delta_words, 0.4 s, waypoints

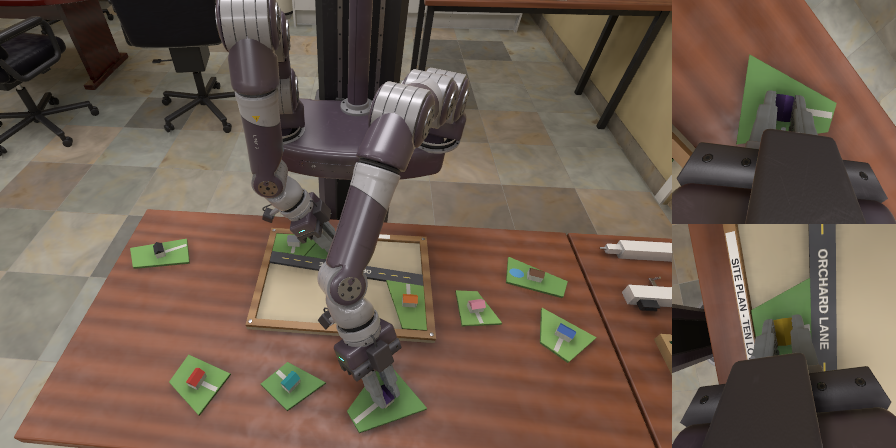R -11 685 590, 54 84 -3, -8 1 -100, 20. L 79 692 260, 33 83 -44, -81 0 -59, 20. Base. Camera 725, 0 73 69, 100 1 0

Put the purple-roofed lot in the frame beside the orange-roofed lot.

R left 3 down 1 away 1 tipaway 0 close 20 L up 34 tipaway 0 close 20 B500500500
